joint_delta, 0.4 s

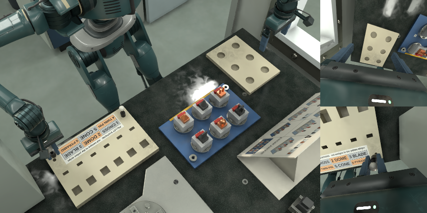R joints 87 105 -98 114 -96 75 -163, 301 -510 80, 8 -2 -100, -13 -99 1, 18. L joints 98 43 -94 71 95 -93 24, 562 302 184, 0 0 -100, -8 -100 0, 110. Torso joints 418. Base. Camera 887 -568 1085, -39 36 -85, 71 71 -2

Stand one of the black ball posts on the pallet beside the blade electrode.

R516366527496504545628482 L507500487501507507500500 T502 B500500500
